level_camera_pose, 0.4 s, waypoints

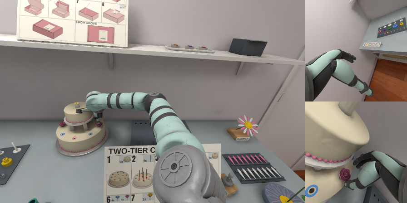R -272 477 608, -1 100 1, -22 -1 98, 47, tips 13 10 105, 20 68 105, 5 69 105. L -486 110 -273, 0 100 0, 91 0 -41, 81, tips 13 10 103, 18 -89 104, 3 -90 105. Base. Head -66 27. Camera 616, 4 48 88, 100 -8 0
R432619402499600501478499598047t500500500i500500500m500500500 L379527182500600500591500459081t500500500i500500500m500500500 B500500500 E500500

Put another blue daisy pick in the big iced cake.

R469615414499600501508500600047 E501500
